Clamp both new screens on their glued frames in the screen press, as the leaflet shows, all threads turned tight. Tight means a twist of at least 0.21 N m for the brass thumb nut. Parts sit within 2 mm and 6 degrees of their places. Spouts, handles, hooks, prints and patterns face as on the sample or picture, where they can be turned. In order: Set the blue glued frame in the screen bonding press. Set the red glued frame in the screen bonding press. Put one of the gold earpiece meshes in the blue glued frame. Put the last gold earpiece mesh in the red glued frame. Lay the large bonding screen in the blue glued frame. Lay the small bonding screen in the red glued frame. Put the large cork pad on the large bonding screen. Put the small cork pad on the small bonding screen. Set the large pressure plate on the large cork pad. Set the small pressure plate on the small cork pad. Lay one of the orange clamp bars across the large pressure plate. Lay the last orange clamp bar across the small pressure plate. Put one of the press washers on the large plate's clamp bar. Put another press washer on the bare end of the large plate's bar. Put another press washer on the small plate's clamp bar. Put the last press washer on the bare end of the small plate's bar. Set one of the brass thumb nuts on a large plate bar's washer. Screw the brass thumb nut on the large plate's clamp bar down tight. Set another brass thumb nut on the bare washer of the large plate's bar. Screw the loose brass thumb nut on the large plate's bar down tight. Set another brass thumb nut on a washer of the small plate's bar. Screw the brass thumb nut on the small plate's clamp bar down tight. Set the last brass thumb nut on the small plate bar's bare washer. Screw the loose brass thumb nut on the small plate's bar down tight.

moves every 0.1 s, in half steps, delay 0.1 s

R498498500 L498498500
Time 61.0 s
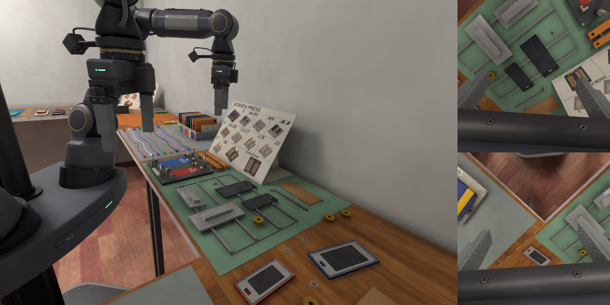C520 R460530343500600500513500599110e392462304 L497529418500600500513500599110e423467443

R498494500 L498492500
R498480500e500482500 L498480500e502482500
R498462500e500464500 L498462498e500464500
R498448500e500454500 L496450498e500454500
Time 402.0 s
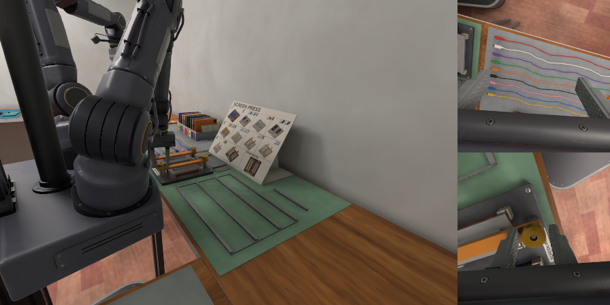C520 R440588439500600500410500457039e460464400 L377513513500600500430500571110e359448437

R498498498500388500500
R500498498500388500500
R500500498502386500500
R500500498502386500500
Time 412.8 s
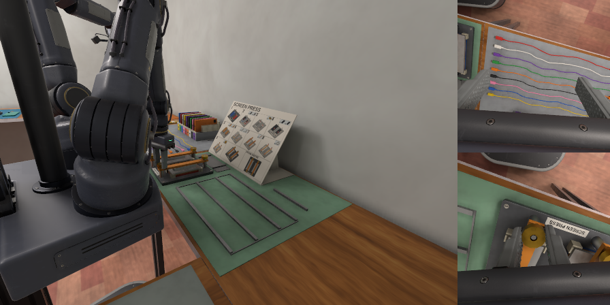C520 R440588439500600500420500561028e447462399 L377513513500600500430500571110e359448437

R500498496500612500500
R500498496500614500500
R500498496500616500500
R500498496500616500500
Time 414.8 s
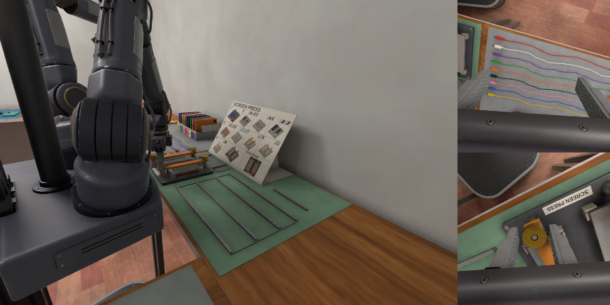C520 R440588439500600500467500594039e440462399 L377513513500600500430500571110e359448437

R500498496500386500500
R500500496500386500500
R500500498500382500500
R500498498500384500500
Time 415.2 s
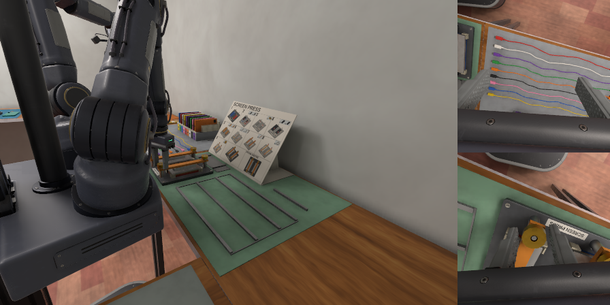C520 R440588439500600500407500537039e450462400 L377513513500600500430500571110e359448437

R500498498500386500500
R500500496500386500500
R500500498500386500500
R500500498500386500500
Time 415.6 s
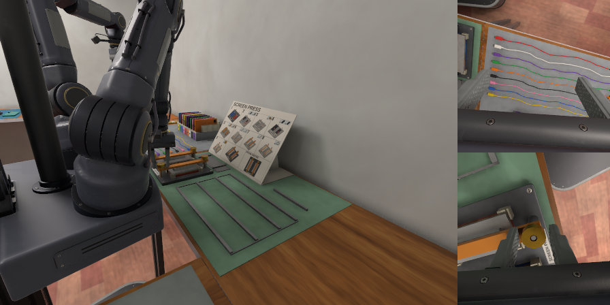C520 R440588439500600500411500454039e461464401 L377513513500600500430500571110e359448437

R500498498500382500500
R500498496500384500500
R500498496500382500500
R500500496500384500500
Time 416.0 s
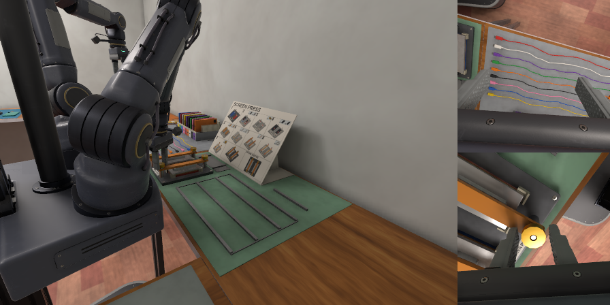C520 R440588439500600500476500403039e471468402 L377513513500600500430500571110e359448437

R500500498500388500500
R500500498500406500500
R500498498500432500485
R500498498500464500500
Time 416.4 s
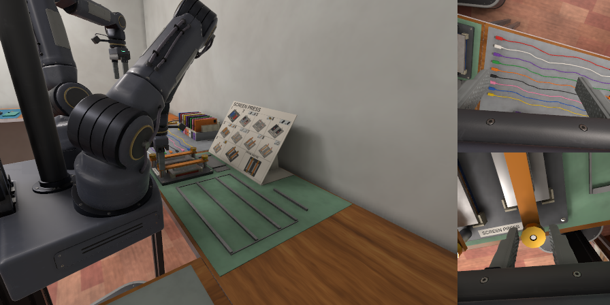C520 R440588439500600500552500415039e480473403 L377513513500600500430500571110e359448437

hold
hold
hold
R500500496500500500493
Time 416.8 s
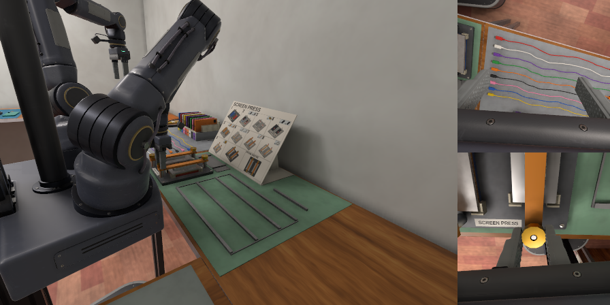C520 R440588439500600500565500424028e482474403 L377513513500600500430500571110e359448437

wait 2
R500500496500522500504
R500500496500548500500
R500500496500578500500
R500500496500598500500
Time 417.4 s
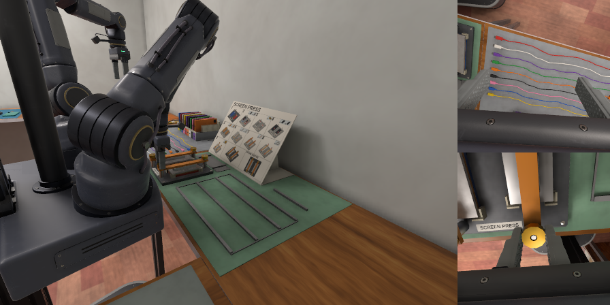C520 R440588439500600500552500414028e480473403 L377513513500600500430500571110e359448437

R500500496500610500500
R500500496500612500500
R500500496500610500500
R500500496500612500500
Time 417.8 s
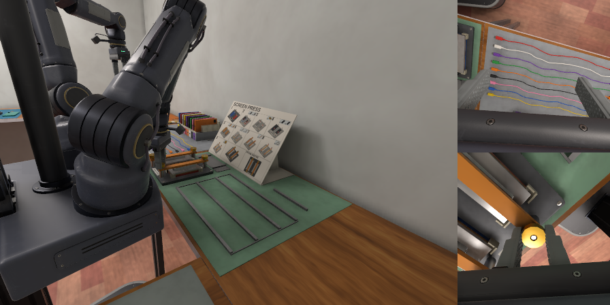C520 R440588439500600500478500402028e472468402 L377513513500600500430500571110e359448437

R500500496500610500500
R500500496500614500500
R500500496500614500500
R500498496500608500500
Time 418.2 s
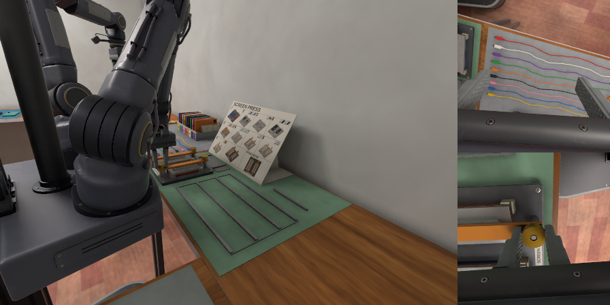C520 R440588439500600500414500449028e462465401 L377513513500600500430500571110e359448437

R500498496500586500500
R500498496500566500500
R500498496500556500500
R500498496500554500500
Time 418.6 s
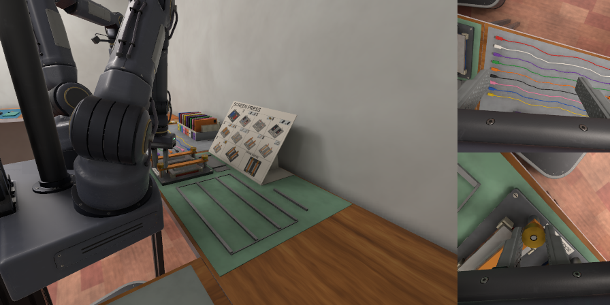C520 R440588439500600500401500513028e454463400 L377513513500600500430500571110e359448437

R500498496500554500500
R500498496500554500500
R500498496500554500500
R500498496500554500500
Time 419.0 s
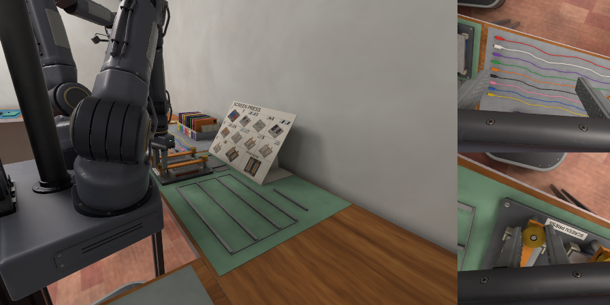C520 R440588439500600500414500551028e449462400 L377513513500600500430500571110e359448437

R500498496500554500500
R500498496500554500500
R500498496500554500500
R500498496500552500500
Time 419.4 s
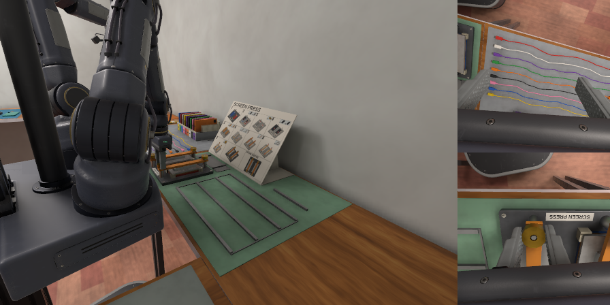C520 R440588439500600500440500580028e444462399 L377513513500600500430500571110e359448437

R500498498500484500500
hold
hold
hold
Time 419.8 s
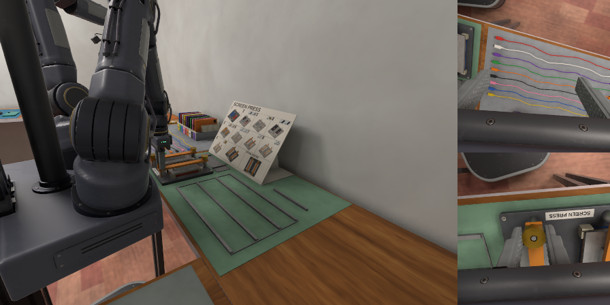C520 R440588439500600500443500582028e443462399 L377513513500600500430500571110e359448437

hold
R502500498502512500500
R502500498502522500500
R502500498500518500500
hold
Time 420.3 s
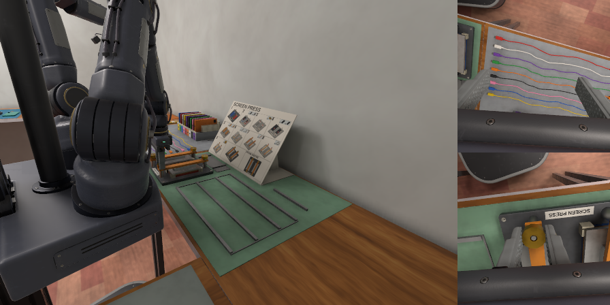C520 R440588439500600501448499586028e443462399 L377513513500600500430500571110e359448437

hold
R500498498500504500513
hold
hold
hold
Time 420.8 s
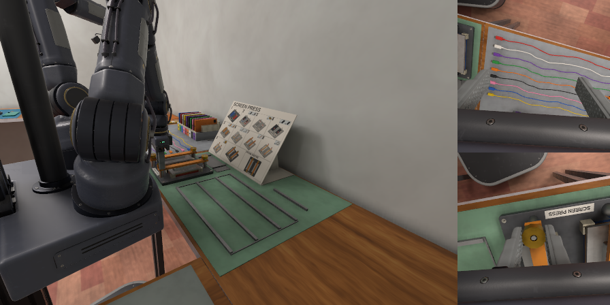C520 R440588439500600500451500587029e442462399 L377513513500600500430500571110e359448437

hold
R500500498
hold
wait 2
R500488496
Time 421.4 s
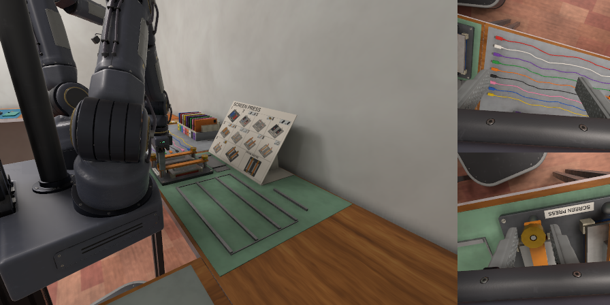C520 R440588439500600500452500588041e442462399 L377513513500600500430500571110e359448437

R500476496
R500454496
R500436498
R500420498
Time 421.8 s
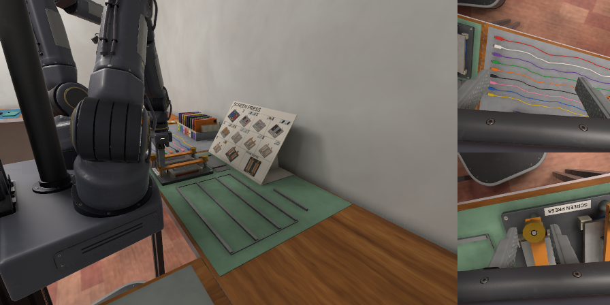C520 R440583439500600500452500588041e443459395 L377513513500600500430500571110e359448437

R500416498
R500418498
R500428498
R500448498
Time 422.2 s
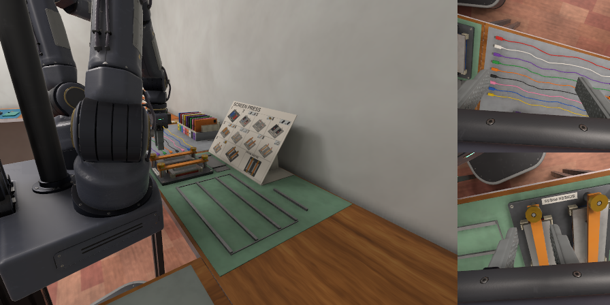C520 R440566439500600501452499588041e444452383 L377513513500600500430500571110e359448437

R500466496
R500484496
hold
hold
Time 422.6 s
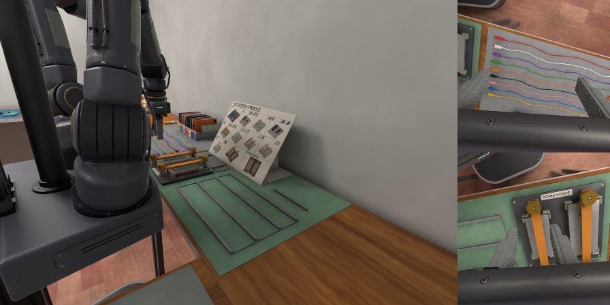C520 R440558439500600500452500588041e445449378 L377513513500600500430500571110e359448437

hold
hold
hold
hold
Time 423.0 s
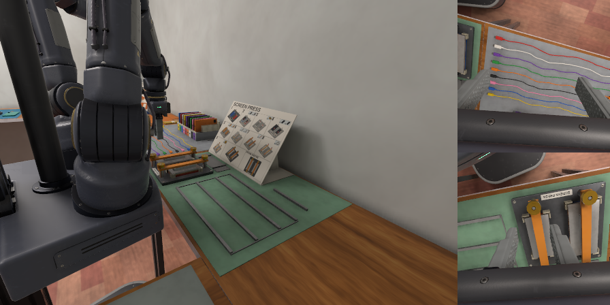C520 R440558439500600500452500588041e445450378 L377513513500600500430500571110e359448437

hold
hold
hold
hold
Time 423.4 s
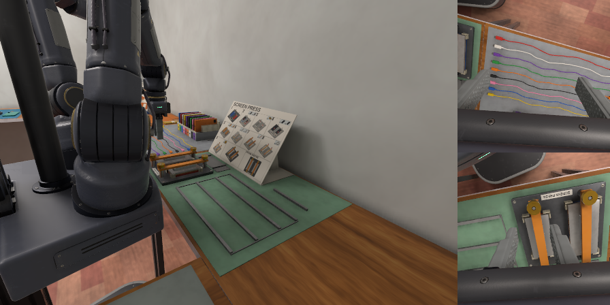C520 R440558439500600500452500588041e445450378 L377513513500600500430500571110e359448437

done
